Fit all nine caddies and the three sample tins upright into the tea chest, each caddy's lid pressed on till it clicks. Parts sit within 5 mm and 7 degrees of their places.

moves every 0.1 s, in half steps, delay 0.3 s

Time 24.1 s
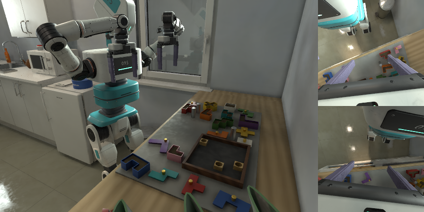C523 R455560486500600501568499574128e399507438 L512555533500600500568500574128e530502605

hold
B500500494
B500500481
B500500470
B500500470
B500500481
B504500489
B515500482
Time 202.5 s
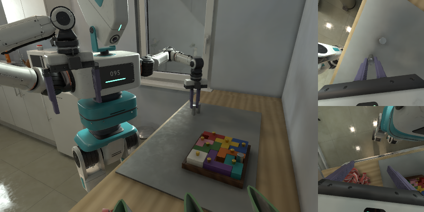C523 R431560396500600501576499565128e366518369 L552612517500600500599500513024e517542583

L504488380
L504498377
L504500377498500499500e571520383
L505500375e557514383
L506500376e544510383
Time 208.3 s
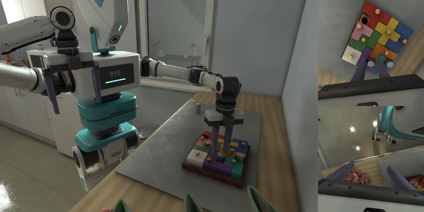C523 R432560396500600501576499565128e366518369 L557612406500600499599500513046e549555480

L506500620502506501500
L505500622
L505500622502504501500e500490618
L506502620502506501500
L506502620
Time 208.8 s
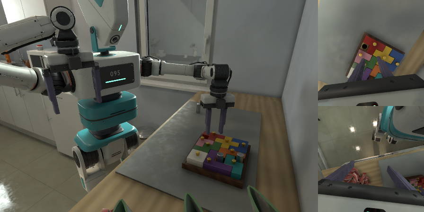C523 R432560396500600501576499565128e366518369 L559608431500600499600500510048e557555508

L505500622503504502500
L505500622502506501500
L505500622502506501500
L506500623502504501500
L506500620502504501500
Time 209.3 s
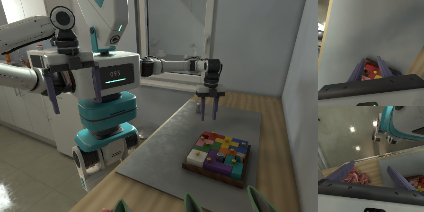C523 R432560396500600501576499565128e366518369 L560608468500600499600500505048e553553542

L506500620502504501500
L507500619502504501500
L506500618502506501500
L504500614e417484555
L505500605501504498500
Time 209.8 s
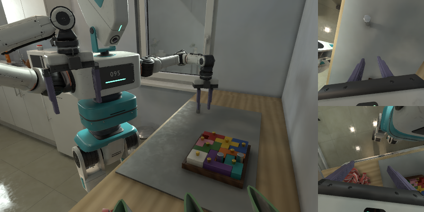C523 R432560396500600501576499565128e366518369 L561608498500600499600500501048e533546571

L504502586
L503502565502502501500
L504504538
L501508518
L500508507
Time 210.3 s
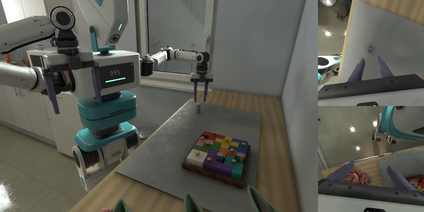C523 R431560396500600501576499565128e366518369 L562608530500600499600500496048e511541586

L500506503
L500504500
hold
hold
L503508500
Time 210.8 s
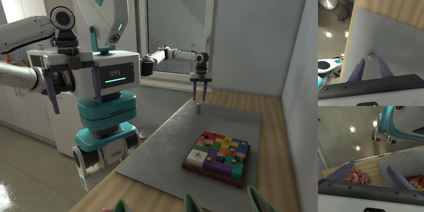C523 R432560396500600501576499565128e366518369 L563609536499600499600501496048e507540587

L503518500
L501532498
L500540500
L500534500
L500524500
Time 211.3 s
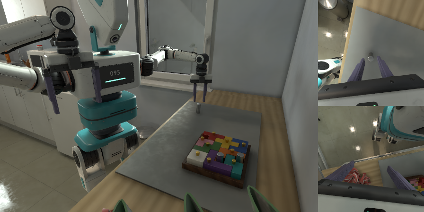C523 R431560396500600501576499565128e366518369 L563611536499600499600501496048e508540587

hold
hold
L500500500
L500500500501500498460
L500500500500500500460
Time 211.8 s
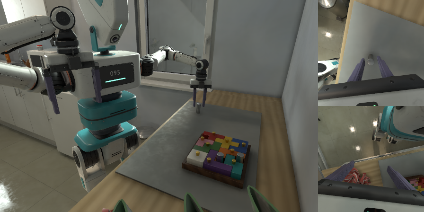C523 R432560396500600501576499565128e366518369 L563619536499600500600501496048e509540586

L500500500500500500460
hold
L500500500500500500471
hold
hold
